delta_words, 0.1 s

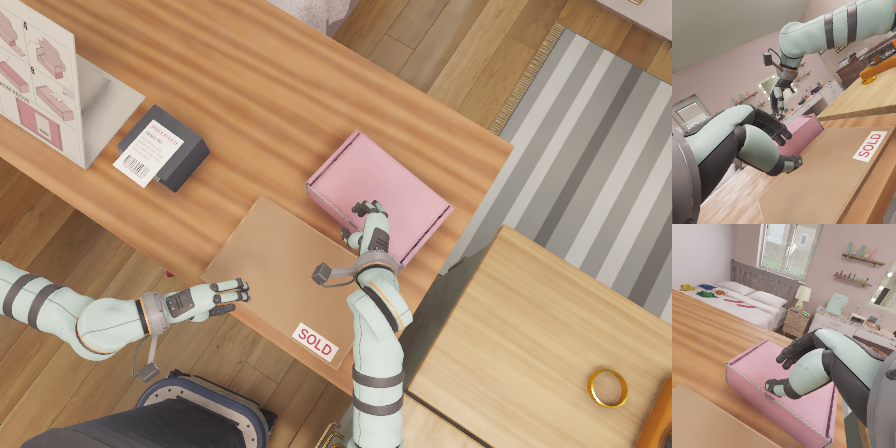R 47 815 216, -38 84 39, 51 -16 84, 26, tips 13 20 105, 17 59 106, 4 59 105. L -143 847 87, 61 79 9, -68 58 -45, 25, tips 13 -21 104, 18 -58 105, 3 -58 105. Base. Camera 976, 2 97 25, 100 -2 0

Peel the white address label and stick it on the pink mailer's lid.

R right 5 down 5 away 5 tipaway 0 open 1t500499499i500500499m500501499 L right 4 down 3 away 5 tipaway 0 open 1t500500500i500500500m500500500 B501500500
